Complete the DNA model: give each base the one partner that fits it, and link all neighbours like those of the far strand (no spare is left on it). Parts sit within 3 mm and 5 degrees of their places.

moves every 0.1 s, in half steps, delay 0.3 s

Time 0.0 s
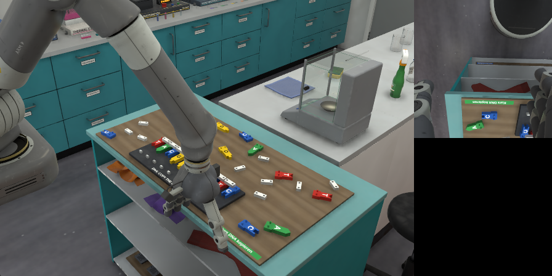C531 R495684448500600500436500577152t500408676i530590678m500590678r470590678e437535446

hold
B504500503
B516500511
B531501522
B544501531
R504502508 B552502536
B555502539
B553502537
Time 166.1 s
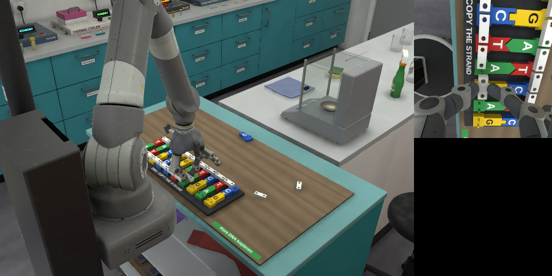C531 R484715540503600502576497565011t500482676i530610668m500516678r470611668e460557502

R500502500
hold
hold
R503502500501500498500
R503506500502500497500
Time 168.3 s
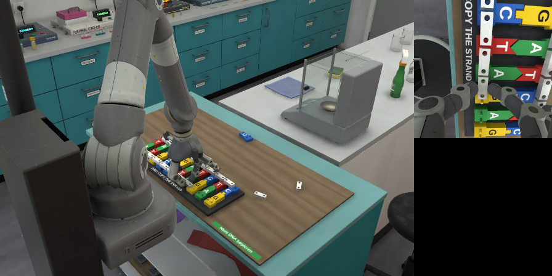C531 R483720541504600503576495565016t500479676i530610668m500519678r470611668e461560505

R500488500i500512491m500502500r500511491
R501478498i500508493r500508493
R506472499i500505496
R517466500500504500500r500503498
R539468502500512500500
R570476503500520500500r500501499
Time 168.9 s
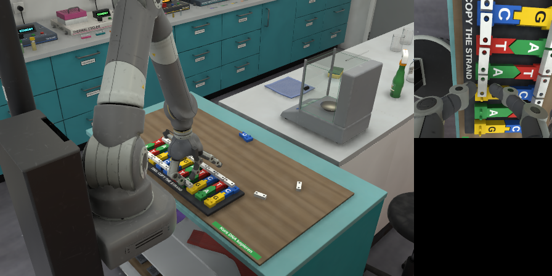C531 R484716541504600503576494565019t500478676i530622659m500520679r470622659e460557502

R599486505499528502500
R624494506499536502500e549520515
R634500506500538500500e553528520
R635500507500538500500e556534519
R635500507500540500500e558538519
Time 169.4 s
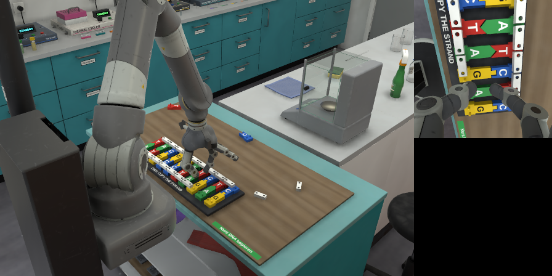C531 R506710542504600502588495547020t500478676i530624657m500521679r470624657e468557501

R635500507500538500500e558542519
R636500505501538498500e558548519
R635500507501538498500e560554517
R634502506503538500500e562560517
R634506506503538500500e565568514
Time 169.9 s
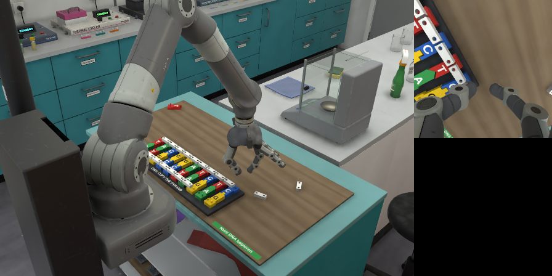C531 R544710543504600500599496511020t500478676i530624657m500521679r470625657e484569507

R618514506501534498500e562572511
R595522504501526498500
R565528504501518498500
R534532501501510498500
R513530502501504498500
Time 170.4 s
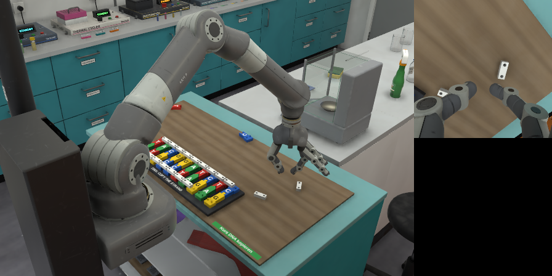C531 R577713545503600499598497478020t500478676i530624657m500521679r470625657e501588510

R502522501
R498512499
R500504500
hold
hold
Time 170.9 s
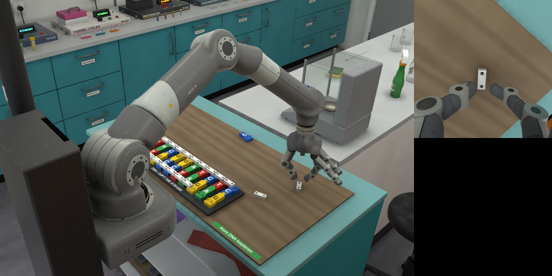C531 R582720545503600499596497473020t500478676i530624657m500521679r470625657e506595511

R498500499
R498504499
R497512500
R499520502
R500526500
R500524500
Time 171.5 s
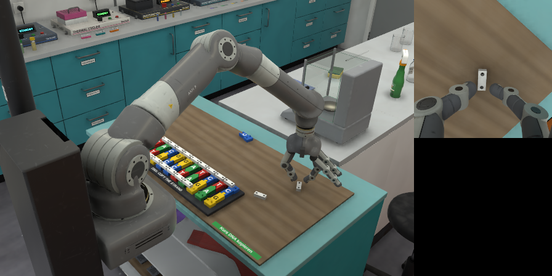C531 R582721545503600499596497473020t500478676i530624657m500521679r470625657e506596511

R500518500
R500510500t500506500m500494500
R500506500
Rt500506500m500494500
Rt500502499m500498499
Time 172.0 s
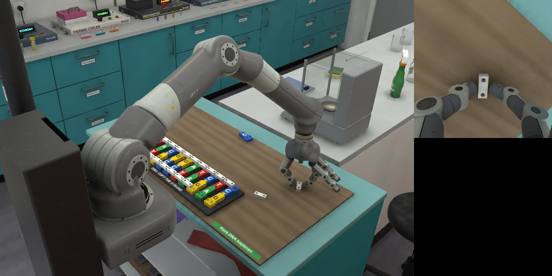C531 R581727545503600499596497473018t500478676i530624657m500520679r470625657e507599512

Rt500503498i500498501m500494497r500497503
Ri500496503r500494505
Rt500504499i500495504m500493498r500493506
R500498500i500492506r500492506
R500492500r500492506
R501480498i500493505m500494498r500493505
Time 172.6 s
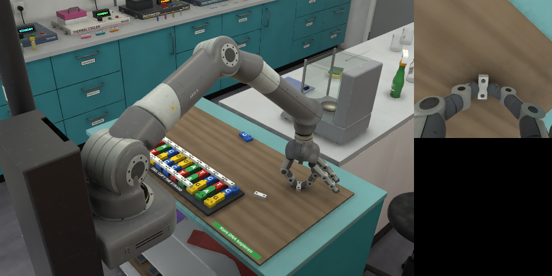C531 R581727545503600499596497473011t500481676i530621660m500516678r470620661e507600512

R500466497
R494452498500498500500i500496503
R484442498500494500500
R464444495500488500500
R434456491499480502500
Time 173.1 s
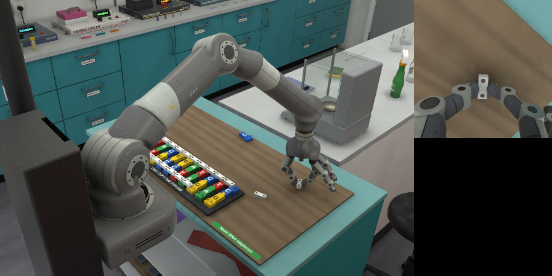C531 R581721545503600499596496474011t500482676i530613666m500516679r470612667e505594511

R407472487499472502500
R389488484498466499500
R379498481500464500500
R374500480499462502500
R374500480499462502500
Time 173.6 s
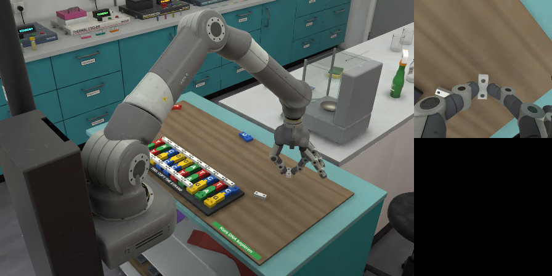C531 R561710542504600500600496496011t500482676i530610668m500516679r470611667e493575507

R373500482499462502500
R374500480499462502500
R376500482497462500500
R378502483499464502500
R378504483499464502500
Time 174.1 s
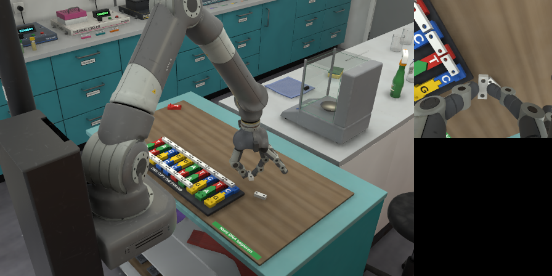C531 R526710537504600502595495532011t500482676i530610668m500516679r470611667e478560500

R392508481499468502500
R411514485499474502500
R440518493499482502500
R468522496499490502500
R487518498
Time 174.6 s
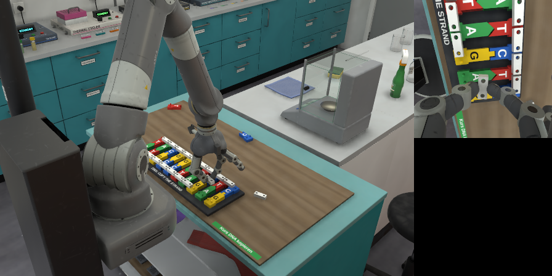C531 R497711533504600503581495559011t500482676i530610668m500516679r470611667e467553497

R498512499
R501508498
hold
hold
hold
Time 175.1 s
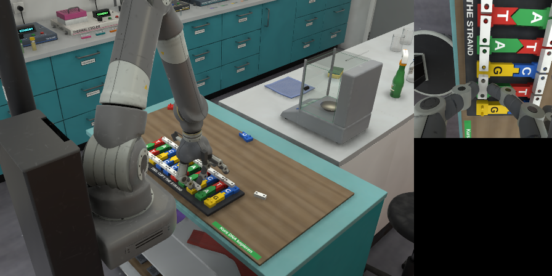C531 R491716532503600502577496564011t500482676i530610668m500516679r470611667e467555499

R502502501499498502500
R503506502
R502508501
R500510500500498500500
R500510500
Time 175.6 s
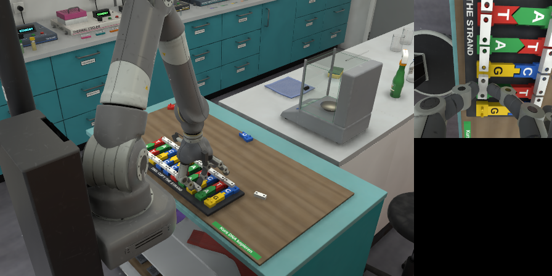C531 R491717532502600502576497565011t500482676i530610668m500516679r470611667e468556500

R501510498
R501508498
R500506500
hold
hold
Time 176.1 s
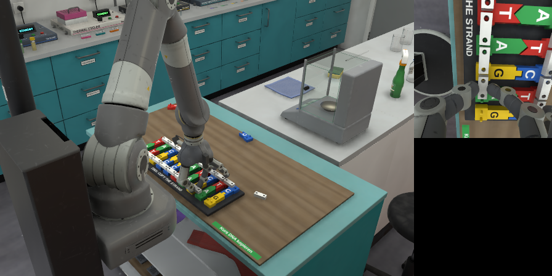C531 R491720532502600502576497565011t500482676i530610668m500516679r470611667e469558502

R501500498
hold
Rm500496499
Rt500501500m500499500
Rt500499500m500501500
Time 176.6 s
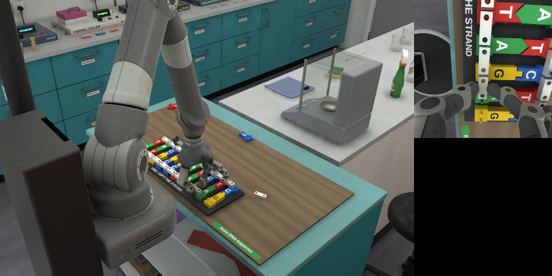C531 R491720532502600502576497565011t500482676i530610668m500516679r470611667e469558502

Rt500497500m500502500
Rt500497500m500503500
Rt500497500
Ri500503498r500503498
Rt500500499i500509494m500500499r500508494
Rt500500499i500511492m500500499r500510492
R500496500i500509492r500509493
R500490500t500499500i500505495m500501500r500506495
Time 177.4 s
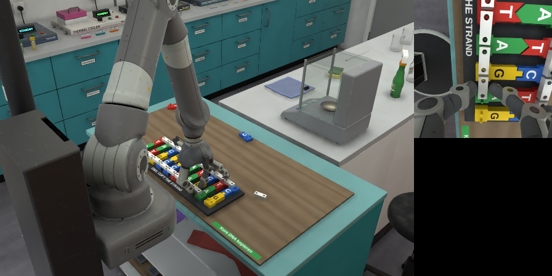C531 R491720532502600502576497565018t500478677i530614666m500520679r470614666e469558502

R500482500i500505496r500504497
R503476500i500505496
R513470500500498500500
R527468500500496500500i500504496
R557474501500492500500i500502498
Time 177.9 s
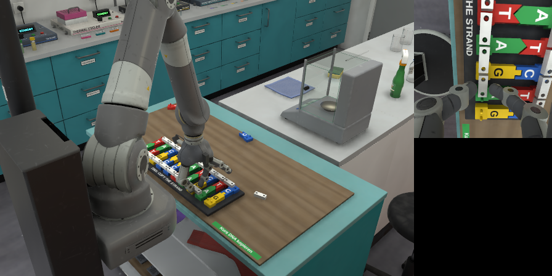C531 R491716532502600502576497565019t500478676i530621661m500520678r470624657e468556500

R589480502500486500500
R616490502500480500500e563512493
R632498502500478500500
R636504502500478500500
R633510503500478500500
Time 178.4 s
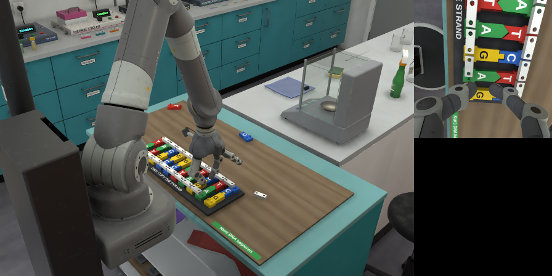C531 R511710532502600502568497573019t500478676i530624657m500520678r470624657e477554495

R612518502501482498500
R584526501501486498500
R550532500501492498500
R524532501
R507526500
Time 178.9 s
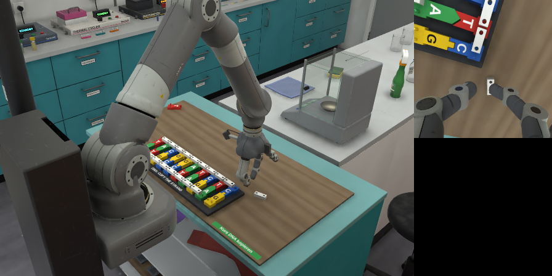C531 R541713533501600502554497584019t500478676i530624657m500520678r470624657e498564494

R499516502
R497508500
R500502500
hold
hold
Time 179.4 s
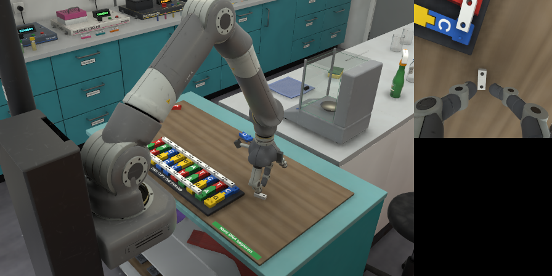C531 R546720533502600503552497585019t500478676i530624657m500520678r470624657e502569496

R500508500
R498516499
R498522499
R500526500
R500522500
R501514498t500504500m500496500
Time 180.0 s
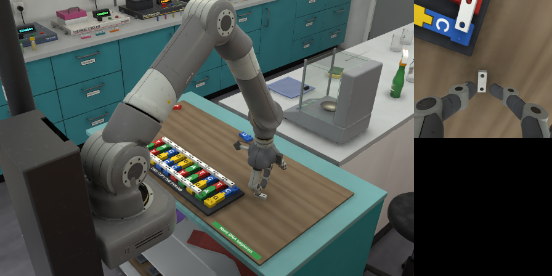C531 R546722533502600503552497585019t500478676i530624657m500520678r470624657e503571497

R501508498t500505500m500495500
R498504499t500505500m500495500
Rt500505500m500495500
Rt500502499i500499501m500496498r500499501
R500502500i500494505m500495498r500496503
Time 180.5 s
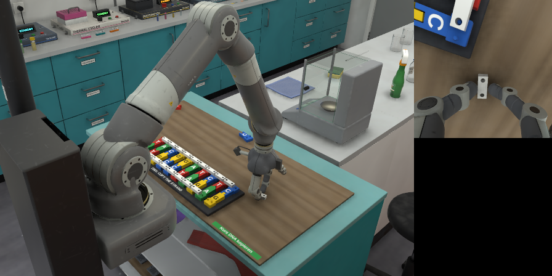C531 R546727533502600503552497585013t500481676i530624657m500517678r470624657e505574498

Ri500493506r500495504
Rt500502499i500493506r500495505
Ri500493505r500492506
R500498500
R500494500i500497502r500498501
R500482500i500497502
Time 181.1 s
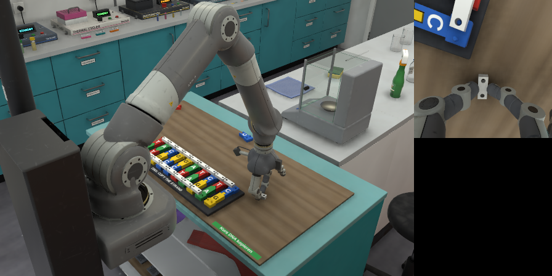C531 R546727533502600503552497585011t500481676i530618663m500516678r470620661e505574498

R498464499
R494450498
R487442498500502500500
R465446493500506500500
R437456487500512500500
